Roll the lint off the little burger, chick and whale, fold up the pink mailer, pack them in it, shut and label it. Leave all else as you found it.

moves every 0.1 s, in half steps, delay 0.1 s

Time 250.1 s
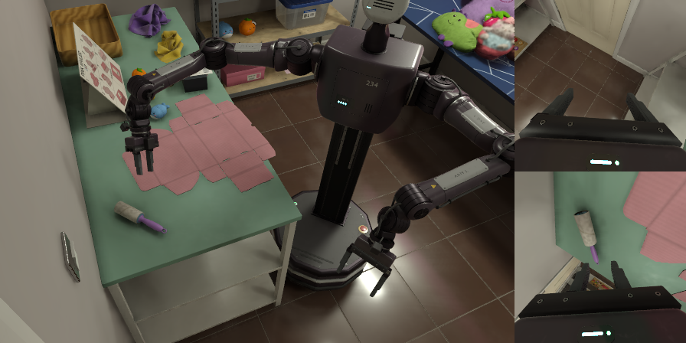C550 R416778485506583444555544571040e474707560 L581775380462582457425500566100e678693432

B494517431
B493518427
B493519423
B493519422
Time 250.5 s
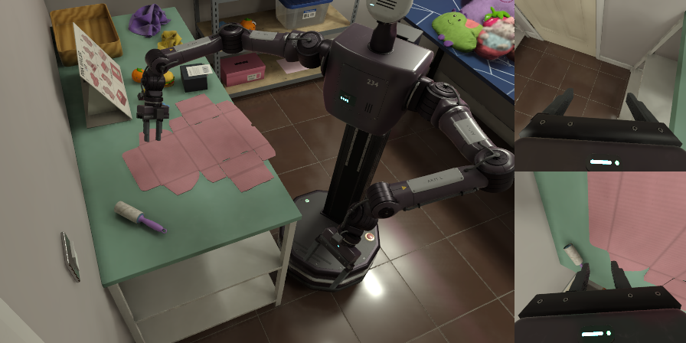C550 R417778526494583444569544558040e489707586 L555775388454582466441500580100e661693418

B493519422
B494519423
B494519426
B494517431
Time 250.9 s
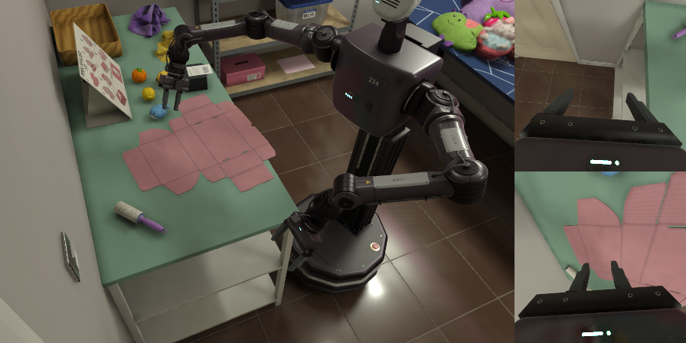C550 R428778570481583447581544539040e512707612 L529775403447582478461500592100e639693408

B494515437
B495513444
R503498499 B496512452
B496510461
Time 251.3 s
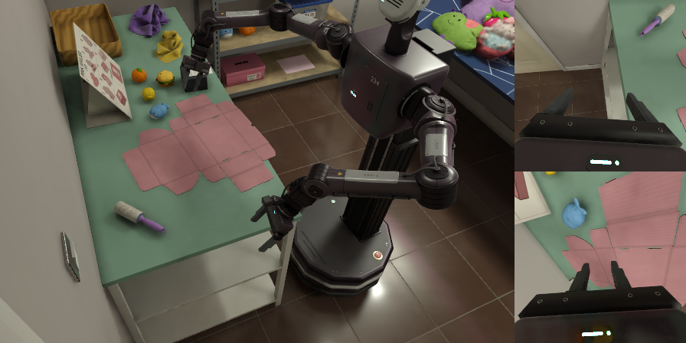C550 R443778602471583452587544524040e535707628 L512775419444582488479500598100e620693403

B497507471
B498504482
B499502493
hold
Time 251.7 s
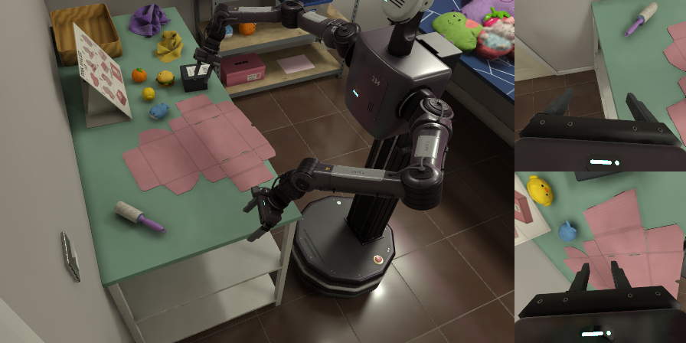C550 R451778614467583454588544517040e547707634 L506775427443582492487500599100e610693402

hold
hold
hold
R508474491513462521540 L518528493530500500460
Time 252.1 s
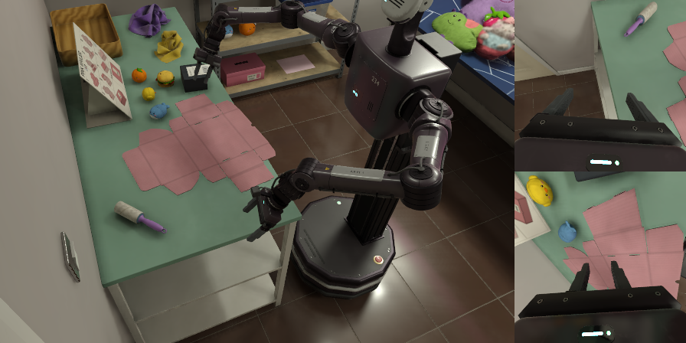C550 R451778614468583454588544517040e548707634 L506775427443582492487500599100e610693402

R513460480526426540540 L535556485560502498460
R517486461533412545540 L545564476572502494460
R517526444531410544540 L544560478574502490500
R516552437530410541540 L544562480572502485500
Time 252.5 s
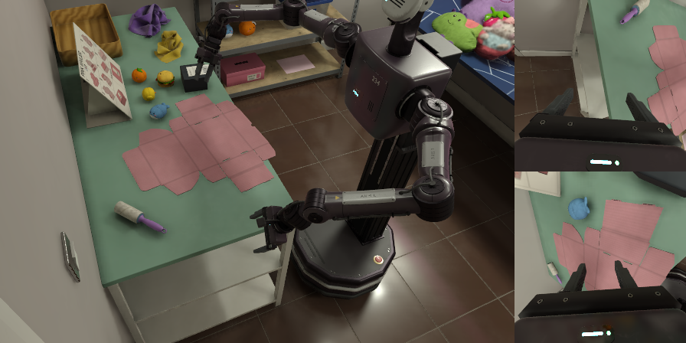C550 R454775608470583453551555565061e549705635 L513787424446580528487460590093e619700399

R519558436531410539540 L541558481569504482460
R530556435529410539500 L543556481566508478469
R545552432525412537500 L545550482560508478500
R563548429521414542500 L531530489539504486500
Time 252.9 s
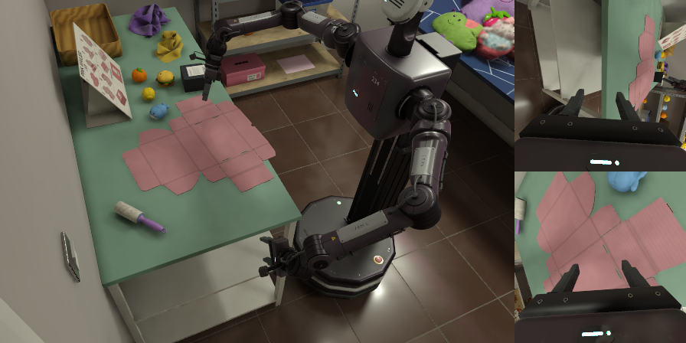C550 R459788594477586454481542588083e548707634 L522800419459562567480423560060e615711401

R576544426515420550500 L515508496515502496500
R574544425511428561500 L506496501
R563544425506438568500
R537528450502464546500 L500498500
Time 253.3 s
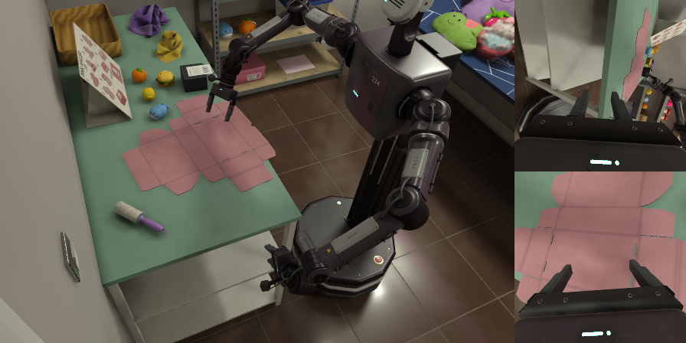C550 R471797579473583450428517567108e554706639 L524802418463555575478417551040e610717404

R512508481499488517500
hold
hold
hold
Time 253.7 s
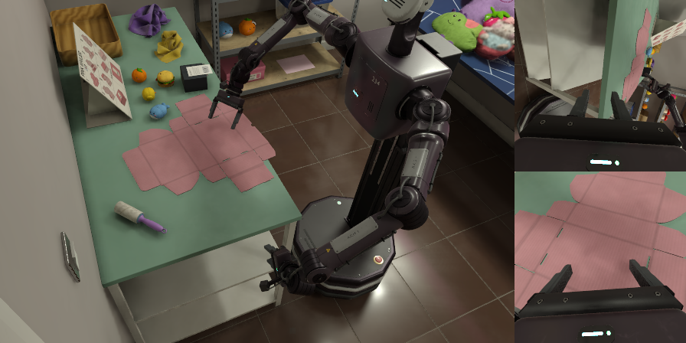C550 R476801573465577446416500554108e557705640 L524802418463556574478417551040e610717404

hold
R501500503 L504496500
R499500502
hold
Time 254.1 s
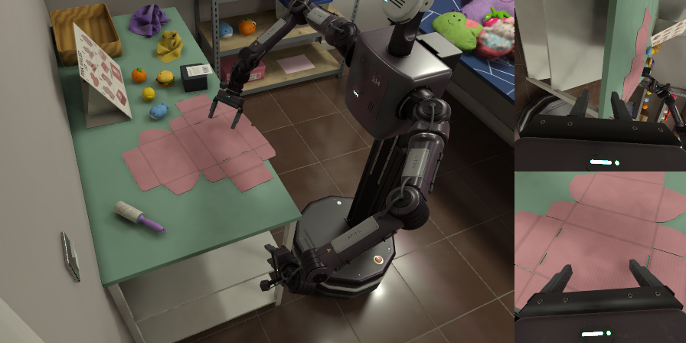C550 R476801573465576446416500554108e557705640 L524802418463556574478417551040e610717404

hold
hold
R502530501
R504560502
R504560502
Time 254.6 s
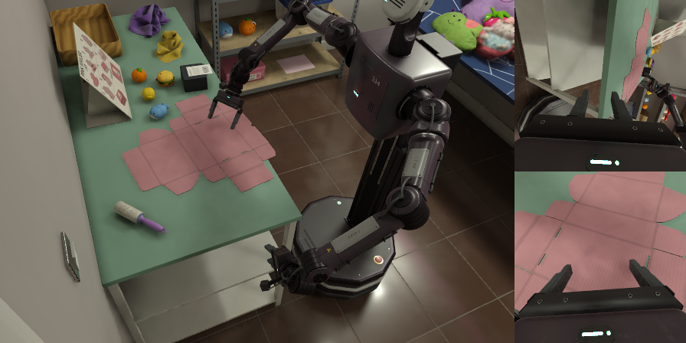C550 R476804573465576446416500554108e556706640 L524802418463556574478417551040e610717404

R504540502
R515518505500502500500
R530510506
R540510504503502499500
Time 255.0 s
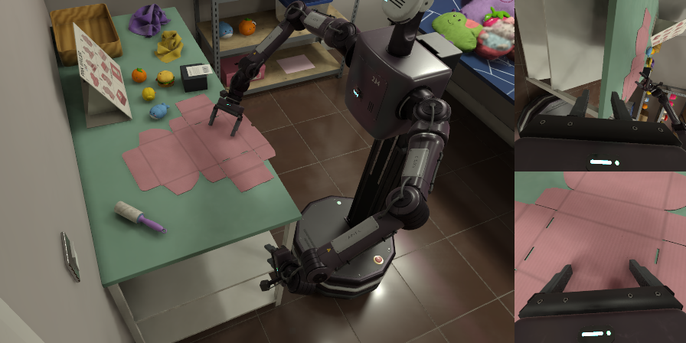C550 R476812573464576445416500555108e554710638 L524802418463556574478417551040e610717404

R541512500503504497500
R544512493
R547510488503502497500
R547510481
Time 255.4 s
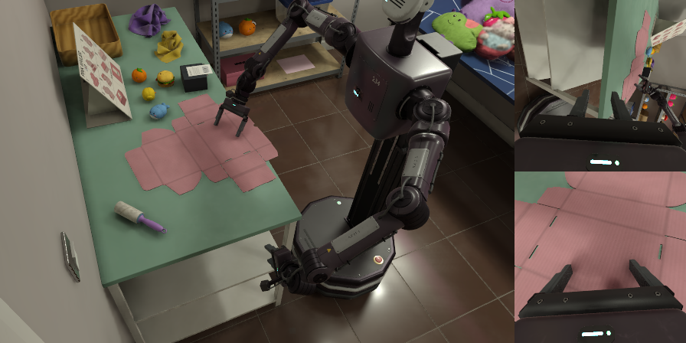C550 R482812573463576446418500557107e557708640 L524802418463556574478417551040e610717404

R548510475503502499500
R549510467
R550512460501502498500
R548510455
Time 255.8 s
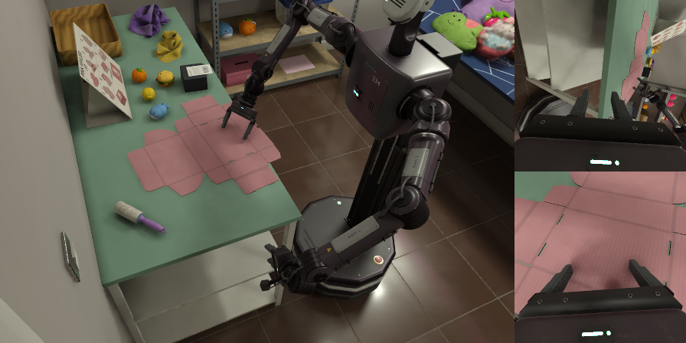C550 R491812568462576447419500559108e558706641 L524802418463556574478417551040e610717404

R551510448503502499500
R552510446
R551510443501502498500
R550510439501502498500
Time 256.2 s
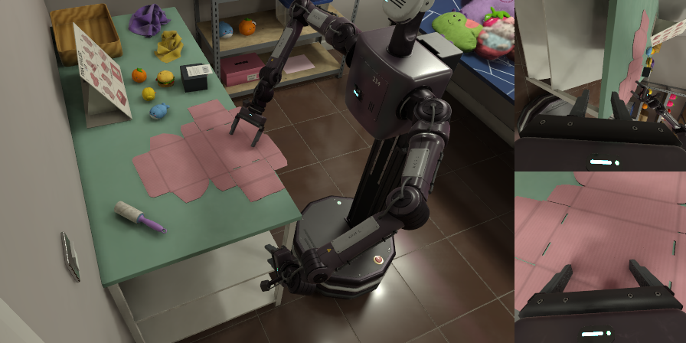C550 R500812558460576448420500560107e558708641 L524802418463556574478417551040e610717404

R554510432503502497500e476530481 L502498501
R556510426503502497500
R553510423
R546510435501500498500
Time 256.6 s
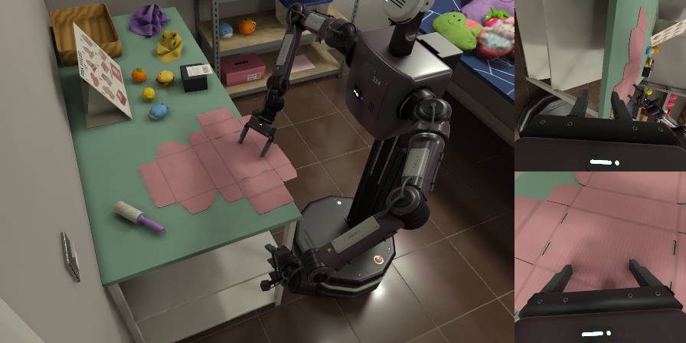C550 R509812543459576449422500563107e554713637 L525802418463556574478417551040e610717404

R537510449501500498500
R532510455
R532510455501500498500
R531510453
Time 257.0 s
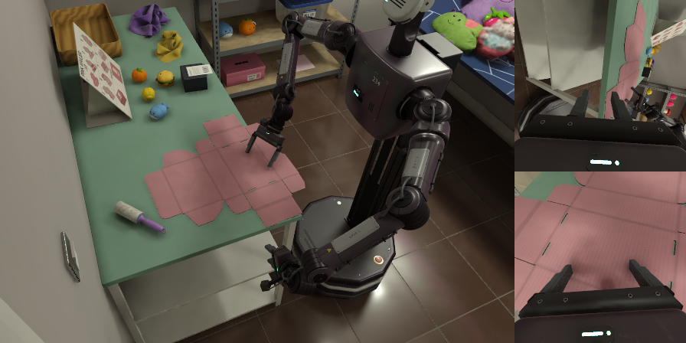C550 R516812532458576450423500564107e550720633 L524802418463556574478417551040e610717404

R532510451
R533510449503500499500
R533510449
R531510448e480536456
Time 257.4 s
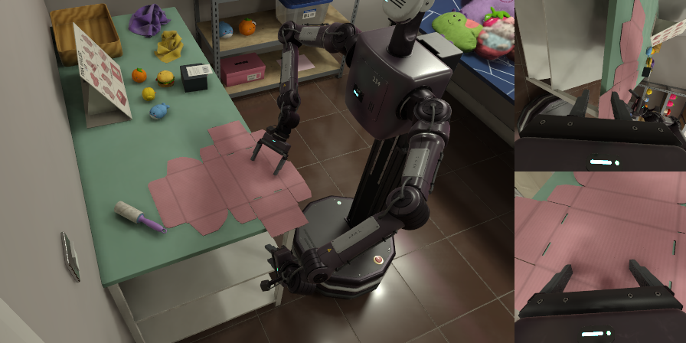C550 R521812521458576450423500564107e547728627 L524802418463556574478417551040e610717404

R532510446501500498500e479536454
R533510444
R533510444
R533510443503500499500
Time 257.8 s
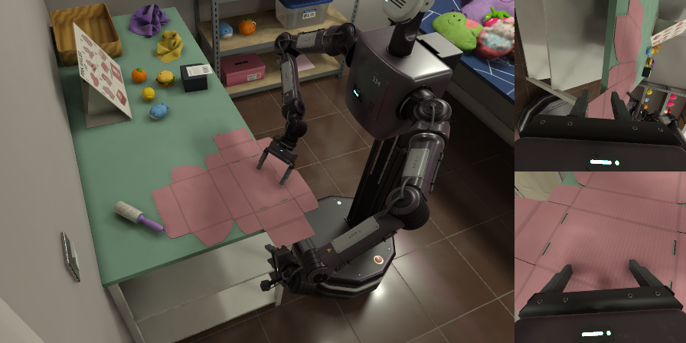C550 R528812508457576451424500565108e543735618 L524802418463556574478417551040e610717404

R532510440
R532510440501500498500
R531510444501500498500
R521510466
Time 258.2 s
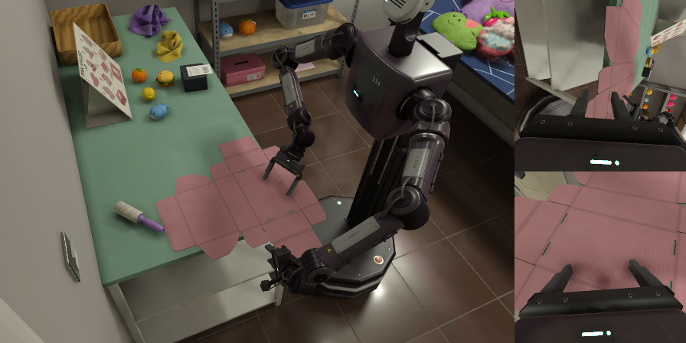C550 R534812495457576451425500566108e541743606 L524802418463556574478417551040e610717404

hold
hold
hold
R492496508
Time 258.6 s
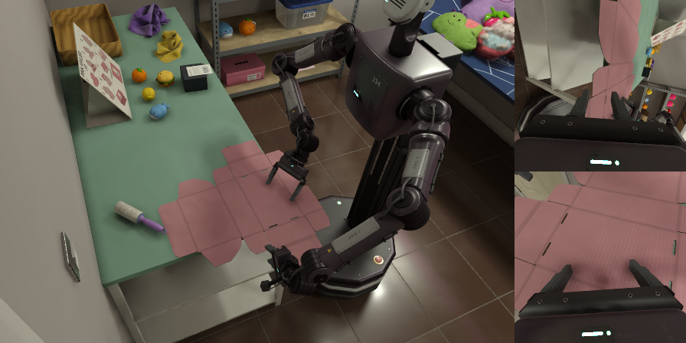C550 R536812490457576451425500567108e541746602 L525802418463556574478417551040e610717404

R480484511
R460484517500496500500
R452496525
R467514521500498500500
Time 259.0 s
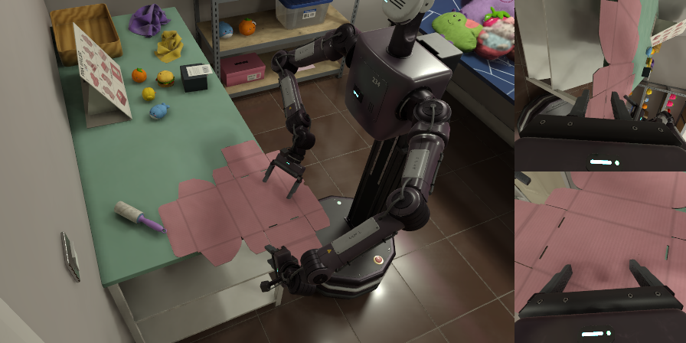C550 R532810492458576451424500565108e541744605 L524802418463555574478417551040e610717404

R494524508500498500500
R523518503500500500500
R543512501
R550514489503502499500
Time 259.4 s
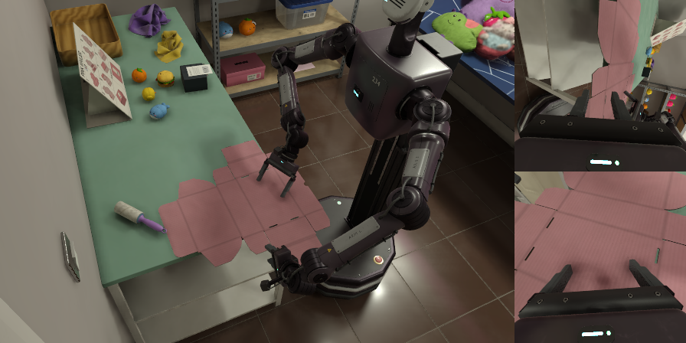C550 R528812494458576450424500565108e542743607 L524802418463556574478417551040e610717404

R543512475
R529512482
R513512495
hold
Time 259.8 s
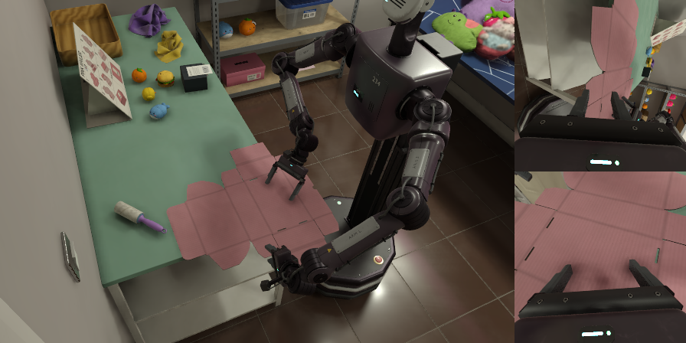C550 R536812490457576451425500566108e542746603 L525802418463556574478417551040e610717404

hold
R506518501 L499520502
R506524501 L500542500
L499554502
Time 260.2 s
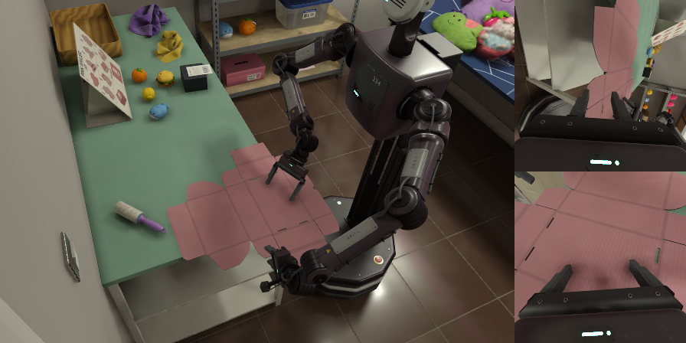C550 R536812490457576451425500566108e542746602 L524805418463556574478417551040e609718405

L495548507
R506524501503500497500 L482528538507498503500
L468504569517498507494
L465494585518500508500
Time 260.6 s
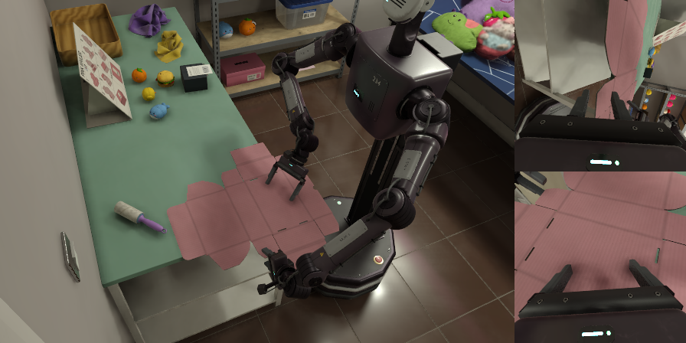C550 R536812490456575451425500566108e542746602 L522813422462553575479415549040e604726410

L466490579516500509492
L474484561510500513500
L488476538500502520500
L503470519487508536500
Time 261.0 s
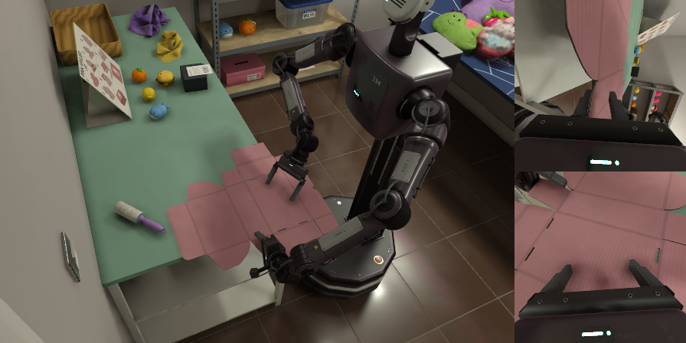C550 R536812490456575451425500566108e542746602 L515811439458541581487409539033e604731412

L510464511475514552500
L519460512471518566500
L526458516473522573500
R506526501502498496500 L533464519470526574500e537480481
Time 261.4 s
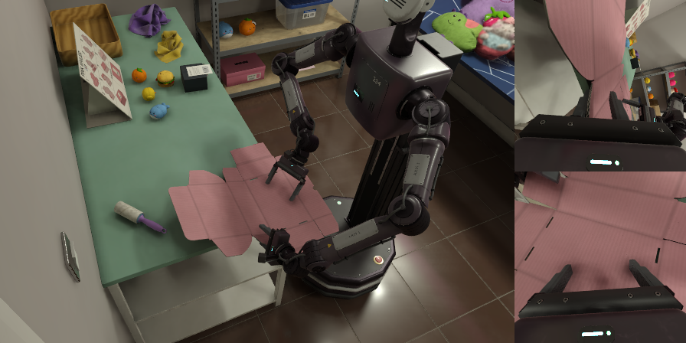C550 R536812490456576452425499567108e541746602 L518804441450537578528421555034e614727406

L537470525466528574500e527476483
L540476528462528573500
L542484529459526569500
L540492533460520561500
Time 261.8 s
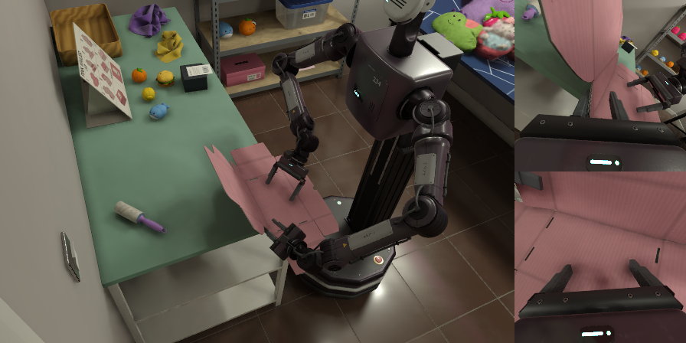C550 R536812490456575451425500567108e541746602 L526799444446531578570465562034e622722402

L538498534464512552500
L535504530470502539500
L533508525478494532500
L528510521484490526500
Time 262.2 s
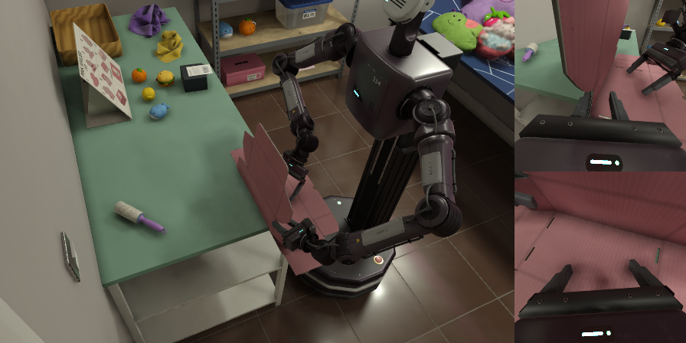C550 R536812490456575451425500567107e542746602 L533799449438530572577509563033e629718399

L521512516490492518500
L507504505500502500500
L489496495512510483500
L473492486520514469500
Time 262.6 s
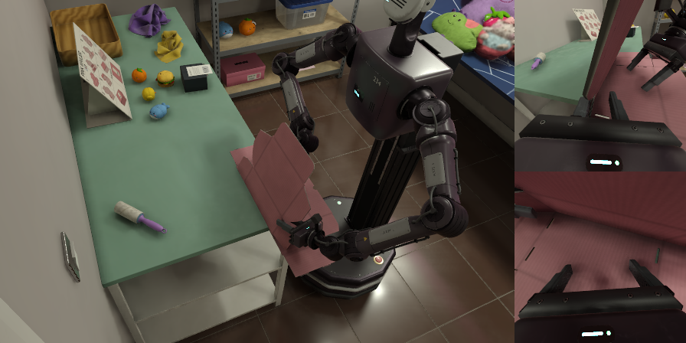C550 R536812490456575451425500567107e542746602 L536800451432528568574519565033e633719399

L467494481528514460500
L459496478537502449500
L459502478545488437500
L463506480543480436500
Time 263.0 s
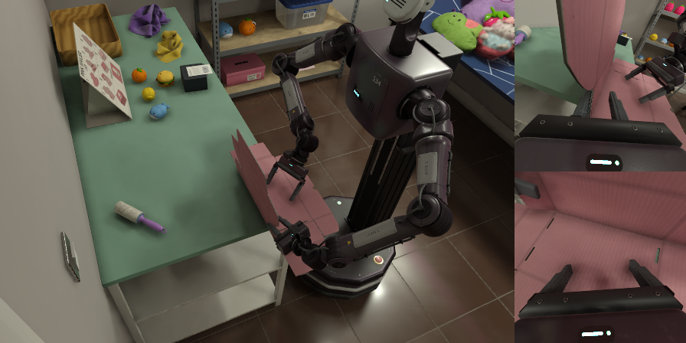C550 R536812490456575451425500567107e542746602 L528798446447530579576476560033e624720401

L468510484536480442500
L475512487523484456500
L483512488513488469500
L487512490511490474500
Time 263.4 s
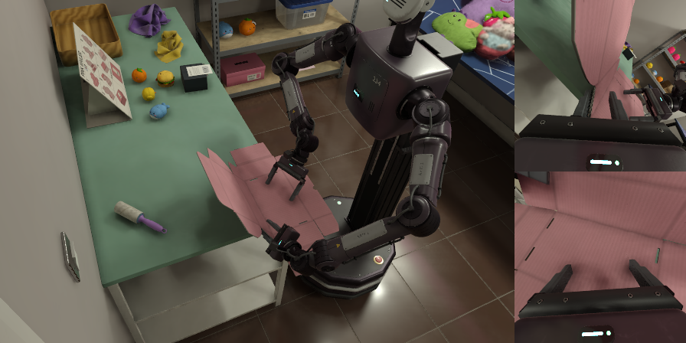C550 R536812490456575451425500567107e542746602 L521800443449531580551436558032e619725404

L491508485512492477508
L516498459506496485500
L539490430
L550486410
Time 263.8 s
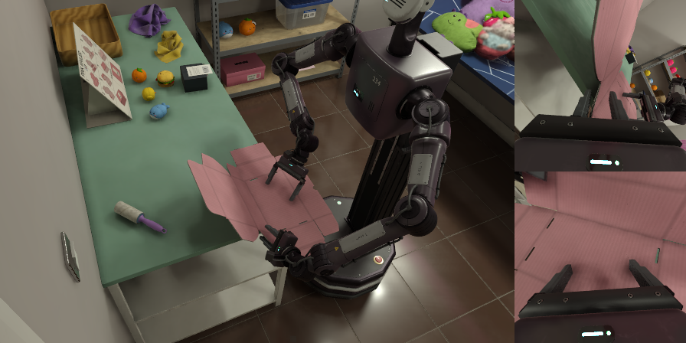C550 R536812490456575451425500567107e542746602 L522801436450533580538426555040e618726404

L548490414
L529494447
hold
L499498502
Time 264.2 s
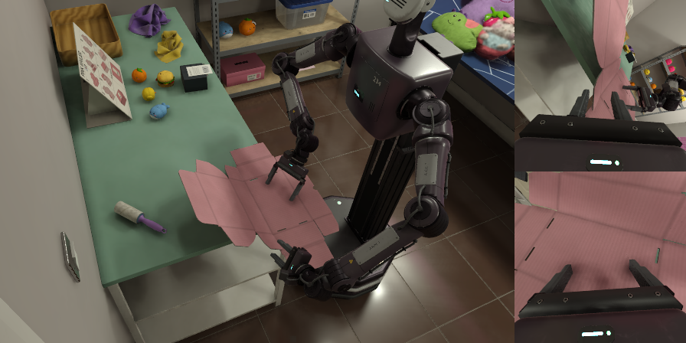C550 R536812490456575451425500567107e542746602 L530799422449533579538426556040e623722402

hold
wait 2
L497502501
hold
L497502501
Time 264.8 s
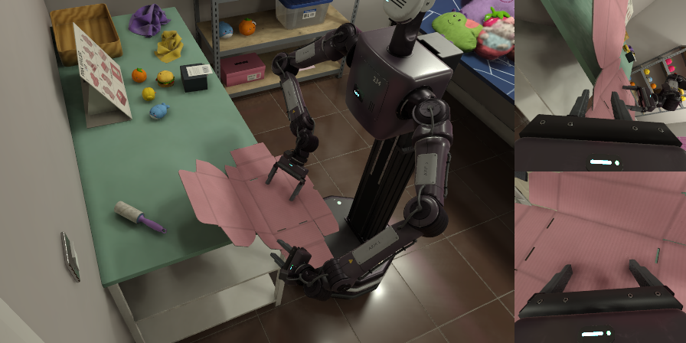C550 R536812490456575451425500567107e542746602 L530799422449533580539426555040e623723402

hold
hold
hold
R496482509501480507460 L498460514488502502503
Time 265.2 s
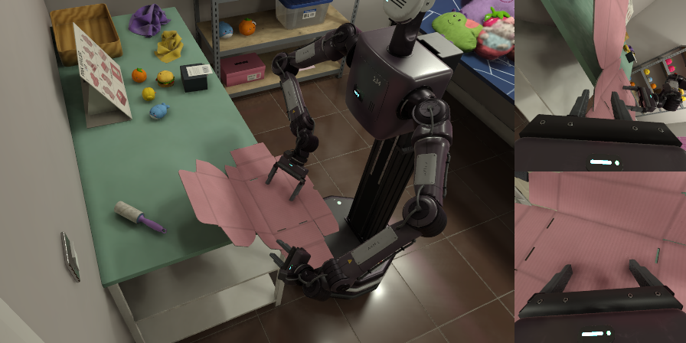C550 R536812490456575451425500567107e542746602 L530800422450533580539426555040e622723402

R483444519499460517460 L498428534474508504500
R457430538492450518460 L498452569453518508500
R444448563488446512500 L498498600434528511500
R436464568482442505500 L497518608429536508500
